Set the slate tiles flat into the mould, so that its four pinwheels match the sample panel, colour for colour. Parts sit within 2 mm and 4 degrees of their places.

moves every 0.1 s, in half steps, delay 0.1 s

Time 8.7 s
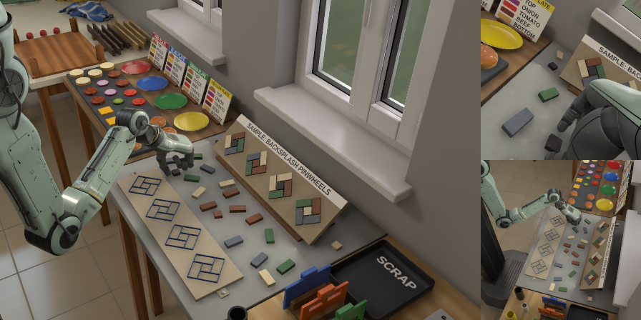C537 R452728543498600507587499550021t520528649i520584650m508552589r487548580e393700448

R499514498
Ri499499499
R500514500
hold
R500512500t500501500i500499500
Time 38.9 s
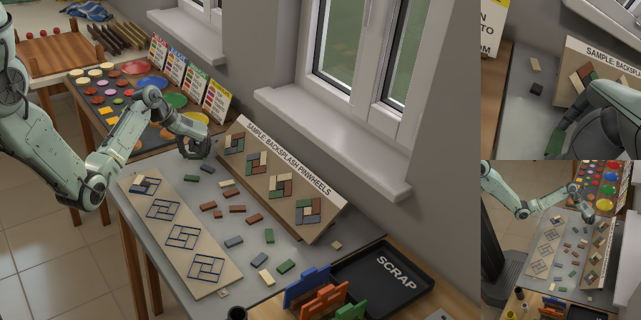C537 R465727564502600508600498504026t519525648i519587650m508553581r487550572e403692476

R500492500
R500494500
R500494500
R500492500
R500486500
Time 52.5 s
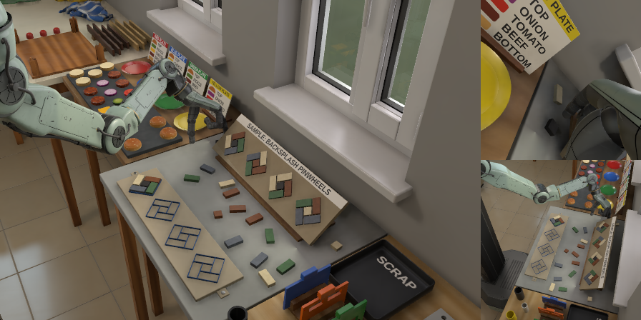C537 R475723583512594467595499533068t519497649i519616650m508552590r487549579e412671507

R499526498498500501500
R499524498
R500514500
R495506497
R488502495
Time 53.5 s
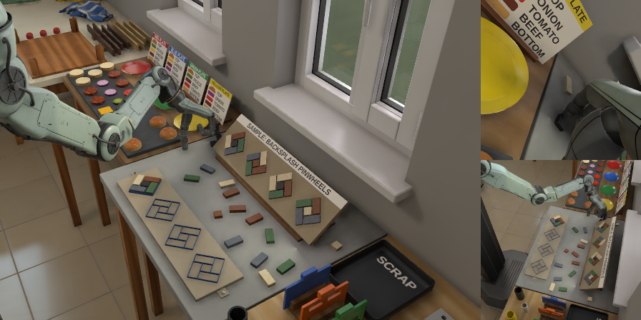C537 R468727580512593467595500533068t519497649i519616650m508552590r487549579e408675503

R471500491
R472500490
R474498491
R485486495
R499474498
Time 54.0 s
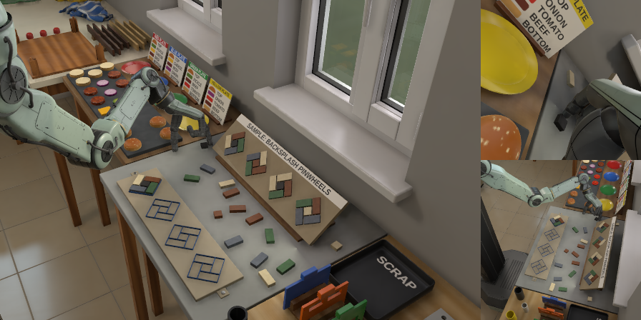C537 R461726578512593466595499533068t519497649i519616650m508552590r487549579e404679500

R503480500
hold
hold
hold
R508492501510502502500t500503500i500497500
R517484501521504506500t500506500i500494500
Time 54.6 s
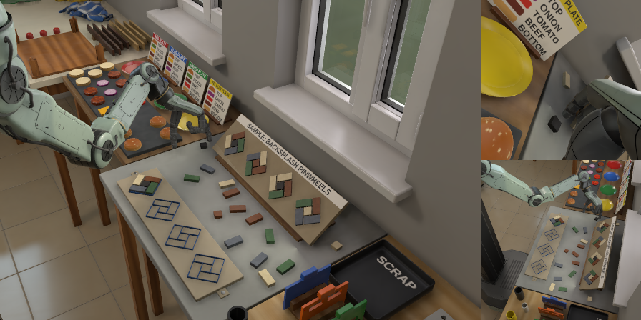C537 R461723578512594467595500532068t519497649i519615650m508552590r487549579e405679500

R527488500529506509500t500509500i500491500
R531496499536508511500t500510500i500490500
R531498499538508510500t500511500i500490500
R527502500533506508500t500510500i500490500
R520510501524504506500t500510500i500490500
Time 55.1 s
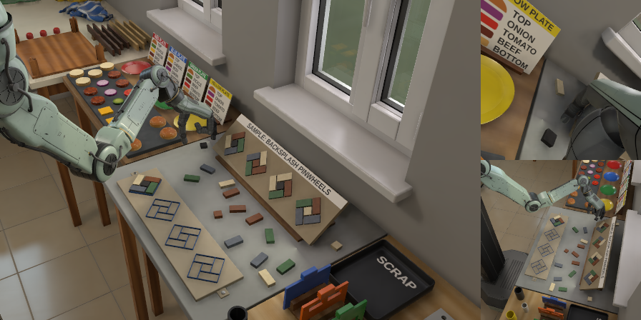C537 R468722579502600497596499526046t520511649i520600650m508552590r487549579e408684490

R513514499517504504500t500509500i500489500
R507510499t500509500i500489500
R501504502503500500500t500509500i501489500
R498500501t500510500i500494500
Rt500500499
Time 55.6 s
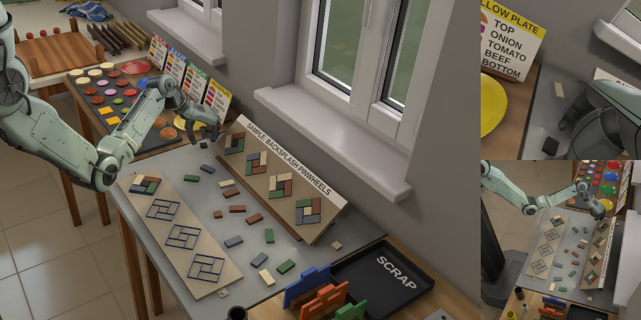C537 R471724580499600507597499524023t519526649i520584650m508552590r487549579e409686487

Rt500503499i500493499m500500498r500500498
Rt500501500i500498500m500501500r500500501
Rt500503500r500500501
Rt500501500i500499500m500500501r500500501
Rt500502500i500501500
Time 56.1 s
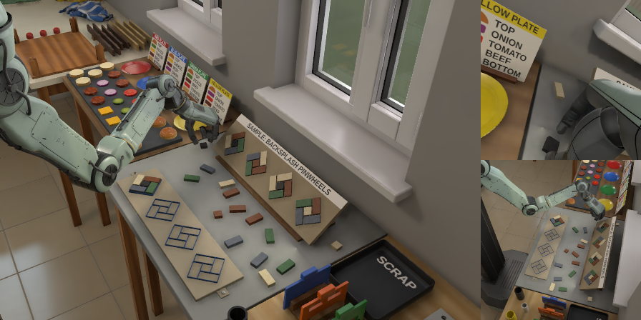C537 R470724580499600507597499524016t520531648i520580650m508552590r487549580e409686487

hold
Ri500501500
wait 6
R500510500
R500520500t500501500i500498500
R500520500t499504500i500496500
R501514502i500496500
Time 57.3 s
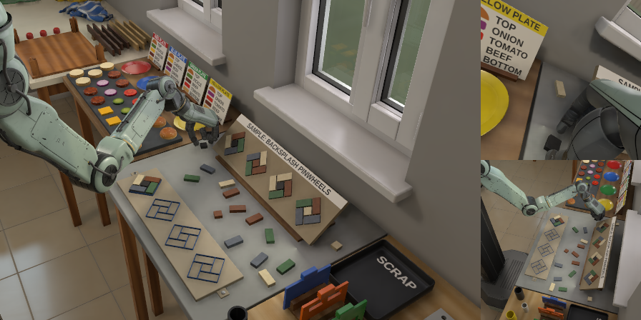C537 R470727580499600507597499524015t520532649i520580650m508552590r487549580e409686487

R500508500t500503499i500496499m500500499r500500499
Rt501503499i501496499m500500497r500500497
Rm500500496r500500496
Rt500503500m500500496
Rm500500497r500501497
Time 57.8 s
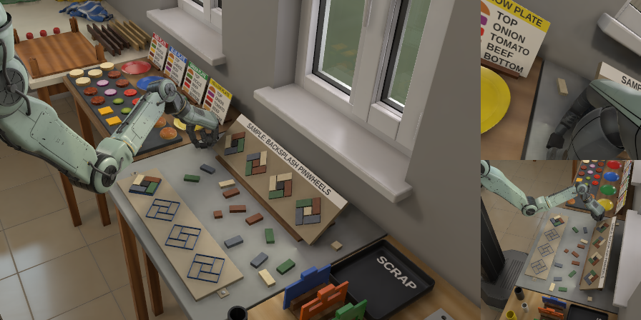C537 R470728580499600507597499524009t519535648i521575649m508552586r487549576e409686487

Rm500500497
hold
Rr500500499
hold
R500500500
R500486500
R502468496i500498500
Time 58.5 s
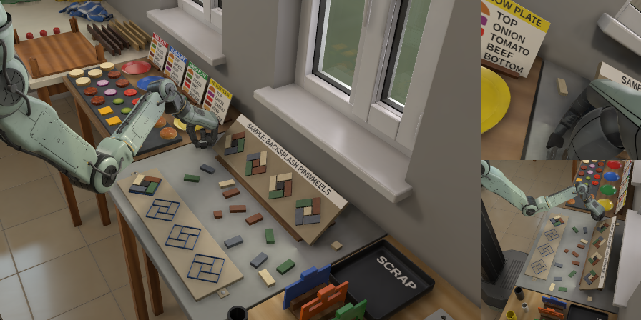C537 R470727580499600507597499524009t519536648i521575650m508552583r487549573e409686487

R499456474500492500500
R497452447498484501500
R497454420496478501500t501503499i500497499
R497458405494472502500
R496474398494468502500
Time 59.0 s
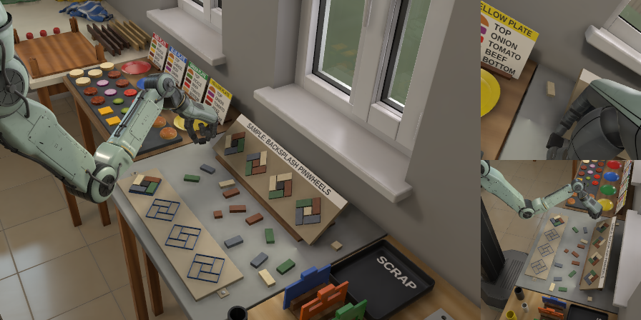C537 R470715567498600505593500537008t520536648i521575650m508552583r487549573e408692476

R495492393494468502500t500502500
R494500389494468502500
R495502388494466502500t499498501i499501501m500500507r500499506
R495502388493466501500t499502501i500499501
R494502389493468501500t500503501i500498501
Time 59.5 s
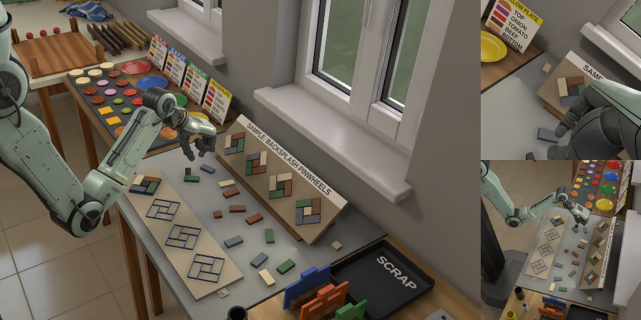C537 R468713537496600500577503564006t520538648i521573650m508552587r487549577e402699455

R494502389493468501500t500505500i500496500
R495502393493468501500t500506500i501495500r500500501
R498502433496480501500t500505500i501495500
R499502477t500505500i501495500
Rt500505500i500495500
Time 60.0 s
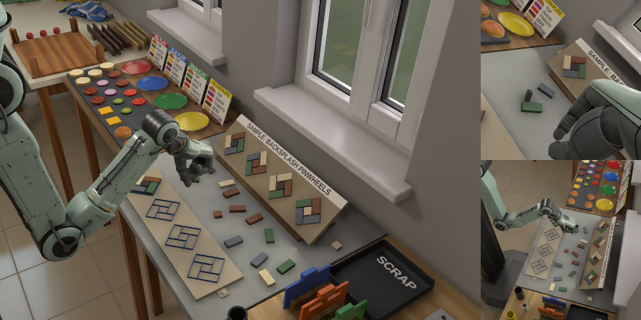C537 R467713512497600495559505580000t520545649i522567650m508552589r487548580e396700445

Rt500501500i500498500
R498500504500504500500t500501499i500499499
R496502514502518499500t500493500i499507500
R492504528502534499500t500483500i498519501
R486506542502548499500t500481500i497526500
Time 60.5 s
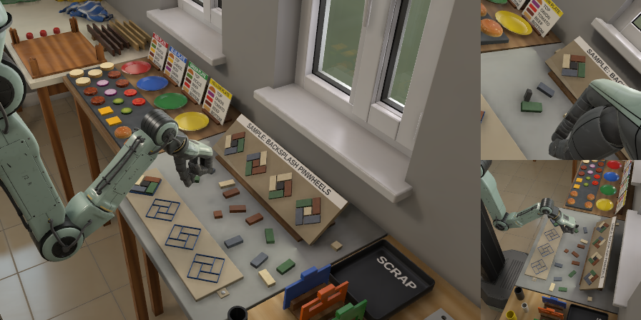C537 R466714515497600496567505574000t519543649i522565651m508552589r487548580e395700445

R484508551503558497500t500484499i498521499
R483508554502562496500i499511498
R485508553500562497500t500496500i500503499
R483508554500564497500
R483508554502564496500
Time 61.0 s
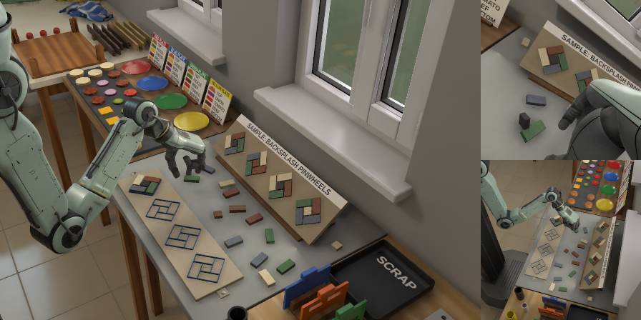C537 R462716529497600499596503527028t519523649i520589650m508552589r487548580e397699455

R485508550502558496500
R487506546500552497500
R490504535500540500500
R493504522500526500500
R496502511500512500500
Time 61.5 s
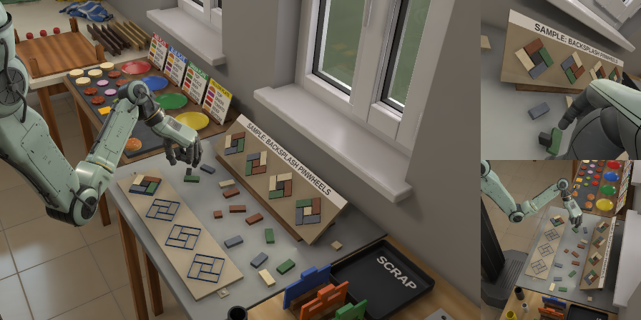C537 R458718541500600500598500479028t519523649i520589650m508552589r487548580e399695470

R500500503
R502510499
R500522497
R500522500
R498514501
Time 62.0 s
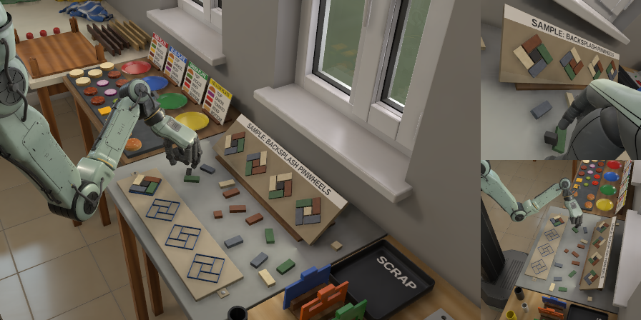C537 R458721541500600500597500476028t519523649i520589650m508552589r487548580e399695470

R493506501
R487502503
R484500503
R483500504
R483500504
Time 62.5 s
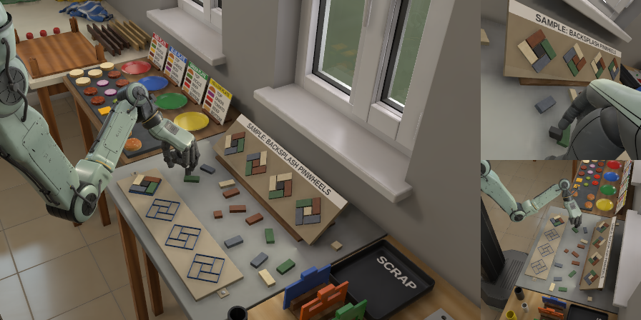C537 R455722542500600500597500476028t519523649i520589650m508552589r487548580e398695469

R485496505
R491482502
R497468500
R500464500
R500470500
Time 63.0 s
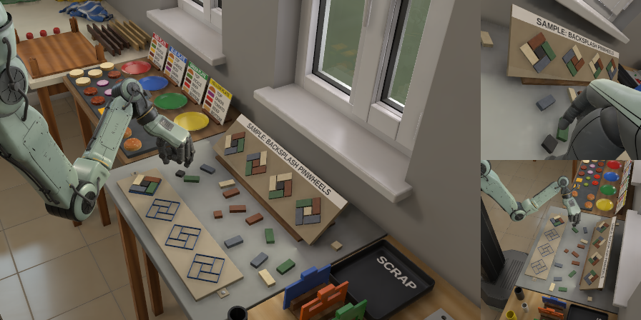C537 R452718543500600500597500476028t519523649i520589650m508552589r487548580e398695471

R500482500
hold
hold
hold
R502504499502486499500t500505500i500497500
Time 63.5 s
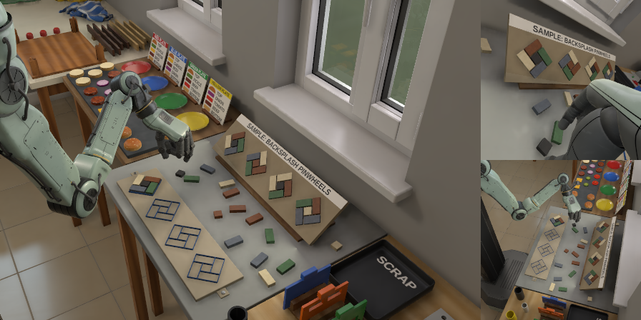C537 R452714543500600500597500476028t519523649i520589650m508552589r487548580e398694472

R504508499502468499500t500507500i500496500
R503512497503454500500t500506500i500496500
R503512497503444500500t500505500i500496500
R505512496504438499500i500496500
R505510496506436500500i500499500
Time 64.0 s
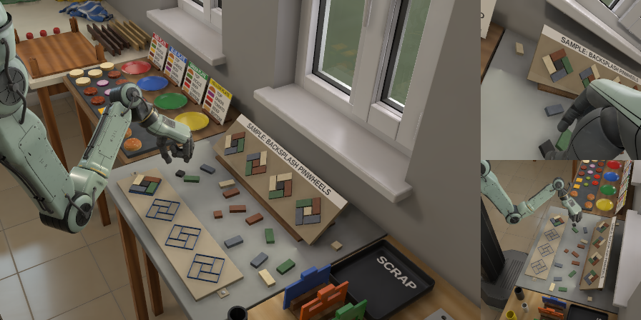C537 R453717543500600501598500521017t519531649i520583650m508552589r487548580e396698460

R505504496504438502500t500504499i500497499m500500498r500500497
R506500498504438502500t500500499i500498500m499500500r500500499
R506502498504438502500t500503499i500497500m500500499
R506504498504438502500m500500498r500500498
R505514496504442502500m500500496r500500497
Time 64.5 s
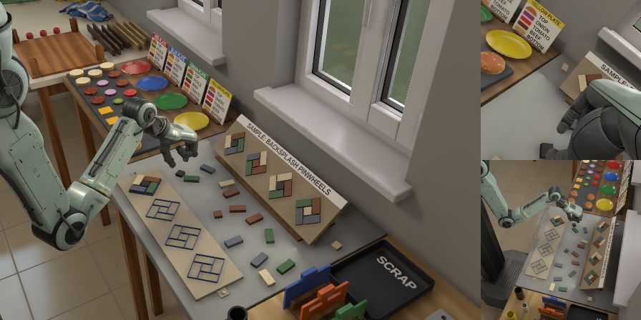C537 R455718542497600503569500573012t520535648i520580650m508552588r487548578e396700451

R504522499504450502500t500497501i500501500m500500502r500500502
R503524500503462503500m500500503
R502522499501476502500
R502514499501488502500
hold
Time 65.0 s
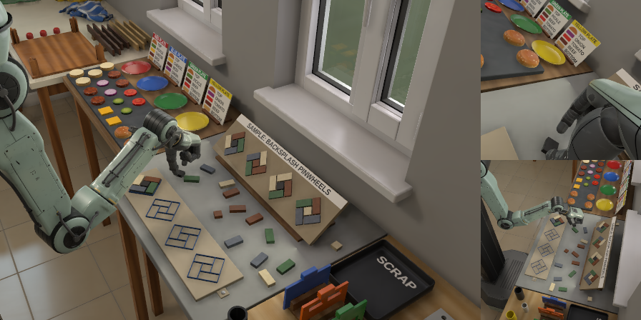C537 R455724542494600504542499591015t519532649i520581650m508552589r487548580e398700450

hold
hold
R499510498499504498500
R497520500499506498500t500503500
R497520500500504500500t500504500i500496500
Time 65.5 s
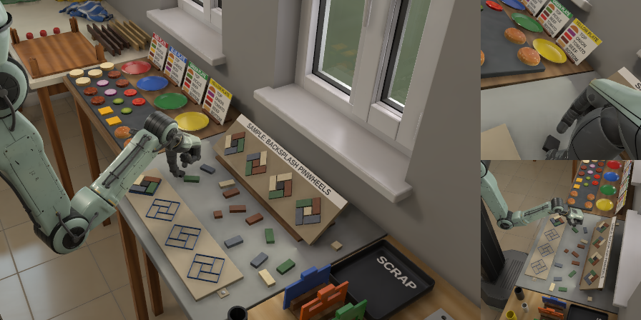C537 R455726542494600503544499590015t519532649i520581650m508552589r487548580e397700449

R500514500
Ri500496500
Rt500503499r500500499
Rt500505499i500498499m500500497r500500497
Rm500500496r500500496
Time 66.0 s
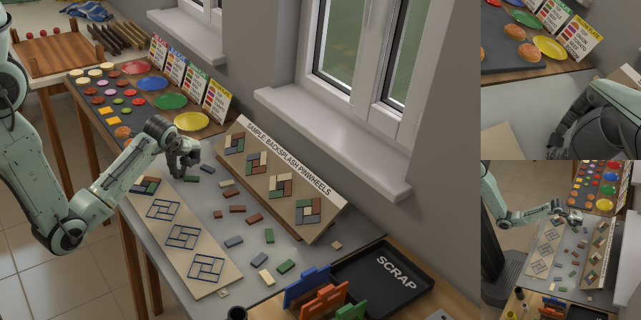C537 R455728542494600504545499589008t520537648i521577650m508552588r487548579e396700449

Rm500500496r500500496
R500502500m500500497r500501497
Rr500501498
Rm500500498
Rr500500499
hold
Ri500498500
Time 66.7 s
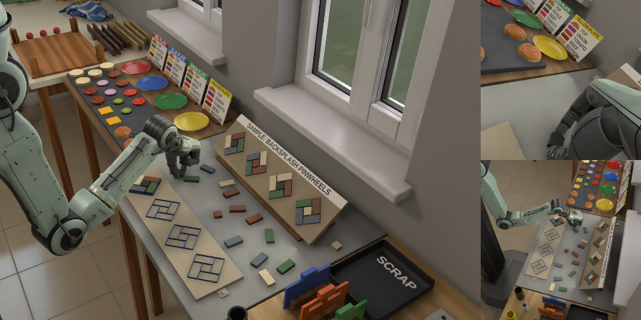C537 R455728542494600504545499589008t520538648i521577649m508553583r487549573e396700449

hold
hold
R500492500
R500476500
R502464487
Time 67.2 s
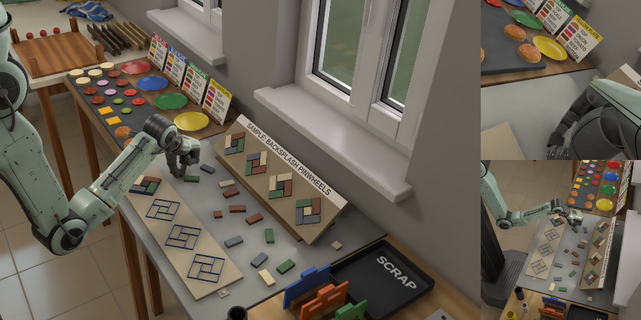C537 R455725542494600504545499589008t520538648i521577650m508552582r487549573e397700449

R505464464497496500500
R509470434494492500500
R512478407493490498500
R514486395493488498500
R515494392492488497500
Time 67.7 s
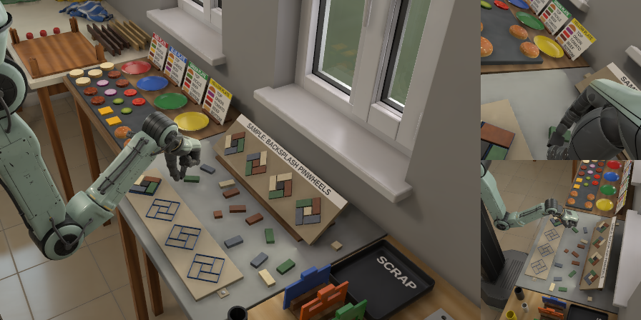C537 R458718522496600500538502592007t520538648i521577650m508552582r487549573e394700444

R513500390492488497500
R515502392490488498500
R515500392490488498500
R515500392490488498500
R513502396492488497500
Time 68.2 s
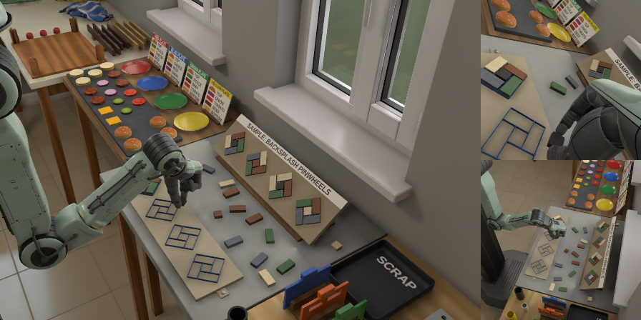C537 R462718491500600493528507596007t520538648i521577650m508552582r487549573e388701439

R512504404492490497500
R510508423493492498500
R508516445494494500500
R504518468494496500500
R501510486
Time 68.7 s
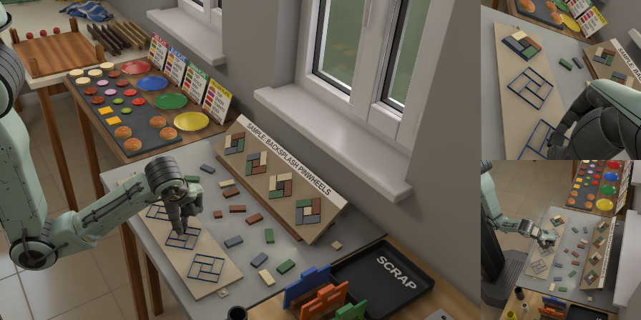C537 R464721473502599489521510597007t520538648i521577650m508552582r487549573e386701438

hold
hold
hold
R503508500
R503514500500500497500
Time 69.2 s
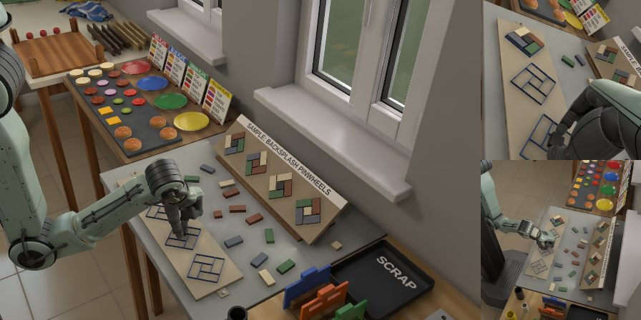C537 R464722472502599488521511597007t520538648i521577650m508552582r487549573e386701438

R501514502
R500510500
R498506501
R497504503503500503500t500502500
R500504500514500509500t500501500i500499500
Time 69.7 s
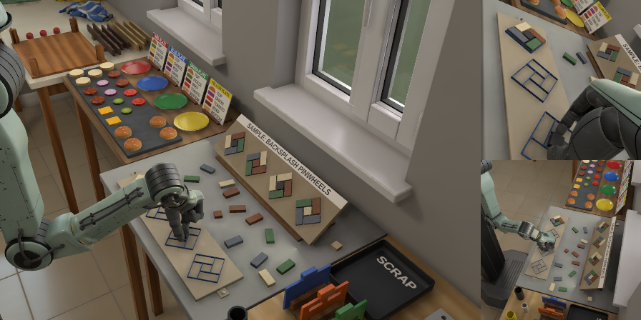C537 R464724473503599489521510597008t520538648i521577650m508552582r487549573e384701438

R505506493522500513500t500499500i500501500
R505504493516500510500
Rt500499500i500502500
Rt500499500
Rt500498500i499502500
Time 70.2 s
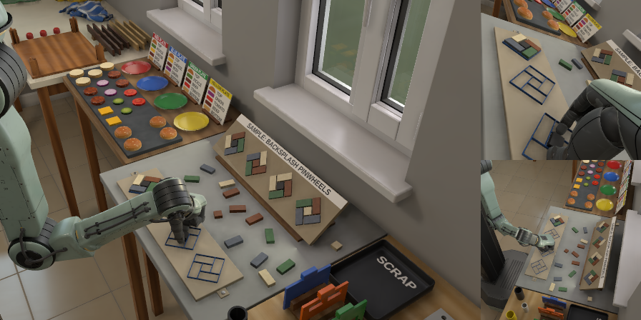C537 R464725472496600500521501598010t519536649i521579650m508552582r487549573e386701439

R500500500t500498500
Rt500497500i500501500m500500503r500499503
Rt500497500r500499505
Rm499501504
Rm499500503r500500503
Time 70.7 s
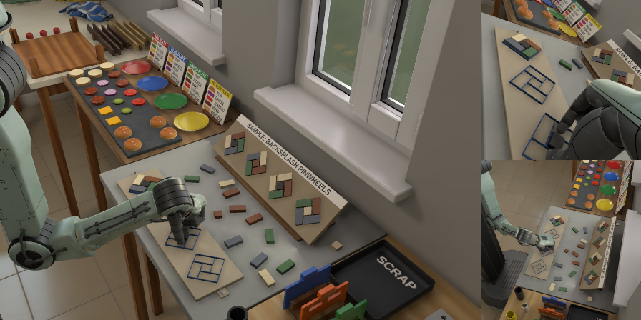C537 R464725472496600500521501598015t519532649i521580650m508552586r487548578e386701439

Rm500500503
hold
Rm500500502
R500498500
R500482500
R503468503500498500500
R517468520500490500500
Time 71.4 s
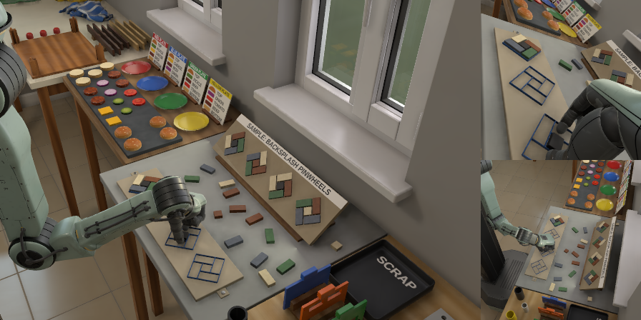C537 R465722472496600500521501598015t519532649i521580650m508552589r487548579e388701439

R536476538501480502500
R557488559501470504500
R569502573501464504500
R569512573503464503500
R559520565504468502500
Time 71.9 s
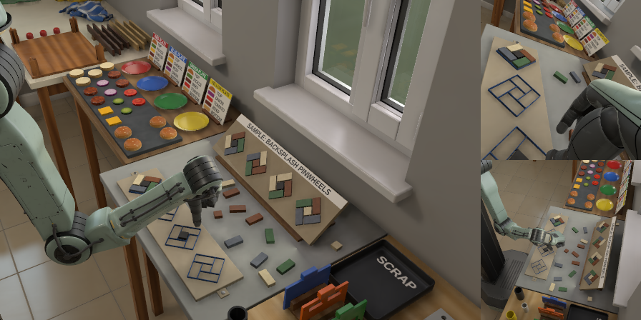C537 R478719487494600499495501600015t519532649i521580650m508552589r487548579e414697444

R543524547503476500500
R529522530502486499500
R516514515502494499500
hold
hold
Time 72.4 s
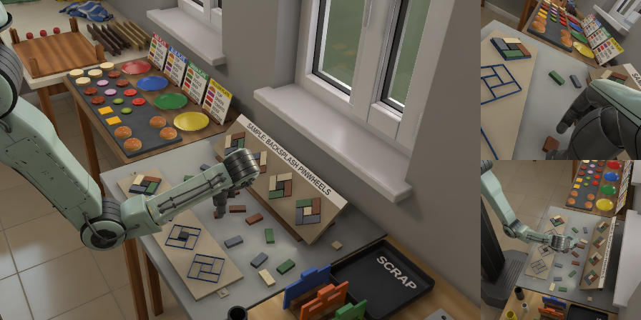C537 R487724496493600499479500598015t519532649i521580650m508552589r487548579e423694448

hold
R497510500
R497520500500498500500t500501500
R497520500t500504500i500496500
R499514498
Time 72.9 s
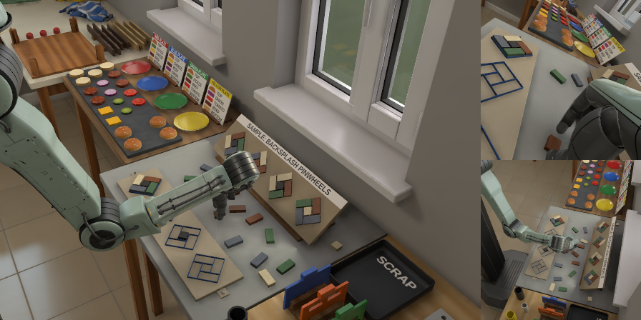C537 R486727496493600499478499598014t519533649i521580650m508552589r487548579e422694447

R500508500t500501500i499500500
Rt500503499i500497499m500500498r500500498
Rm500500497r500500497
Rm500500496r500500497
Rm500500496r500501497
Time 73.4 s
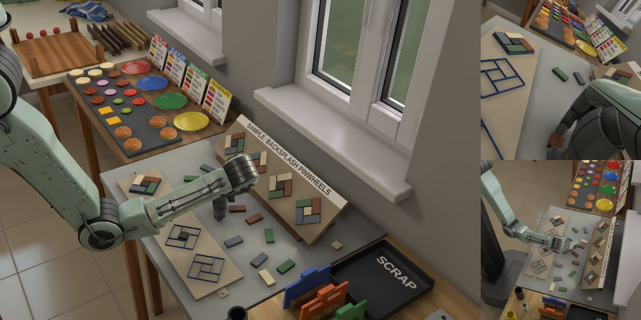C537 R486728496493600499479500598009t520536648i521576649m508552587r487548577e422694447

Ri500499500
Rm500500498r500501498
hold
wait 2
R499498498
R499484498
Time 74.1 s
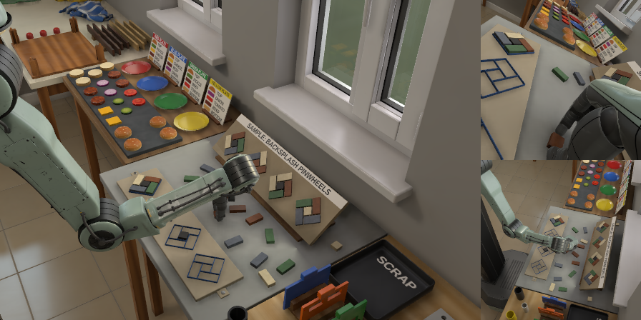C537 R486728496493600499479499598009t519536648i521576649m508552583r487550574e422695447

R496468501500502500500
R479464503498508501500
R456468504495514504500
R433474505492522507500t501502500
R416480507491528508500
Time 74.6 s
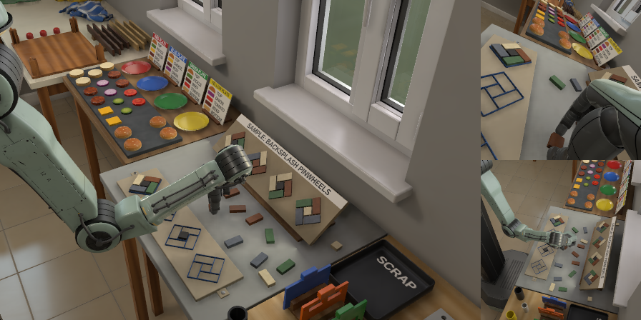C537 R479720497491600497487501599008t519537648i521576650m508552583r487550574e415697447

R407490506491530508500
R409498505492530509500t500502500
R417502506492526509500
R430506505494524508500i500498500
R447514503495518507500
